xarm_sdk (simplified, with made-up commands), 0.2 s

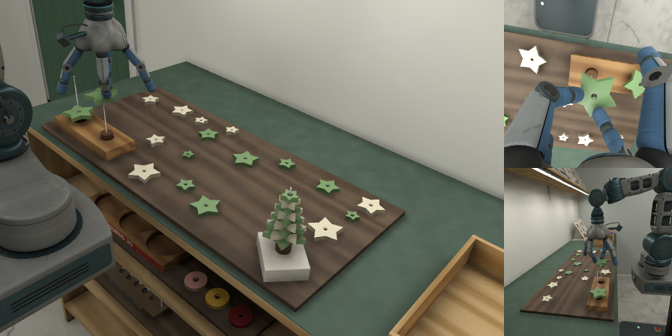R 355 204 167, 0 0 -100, 59 81 0, 25, tips 0 -21 158, 97 0 156, 0 23 158, -97 0 156. Base. Camera -202 -710 639, 64 54 -54, 67 -74 6
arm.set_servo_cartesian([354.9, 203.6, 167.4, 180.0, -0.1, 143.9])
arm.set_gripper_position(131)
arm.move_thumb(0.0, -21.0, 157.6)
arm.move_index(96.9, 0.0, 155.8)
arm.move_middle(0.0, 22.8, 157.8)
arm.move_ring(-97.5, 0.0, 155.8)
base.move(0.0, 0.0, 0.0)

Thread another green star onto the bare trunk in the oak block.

arm.set_servo_cartesian([354.9, 203.7, 132.3, 179.9, -0.1, 143.9])
arm.set_gripper_position(53)
arm.move_thumb(0.0, 1.9, 144.9)
arm.move_index(97.0, 0.0, 155.8)
arm.move_middle(0.0, -11.3, 136.7)
arm.move_ring(-97.4, 0.0, 155.8)
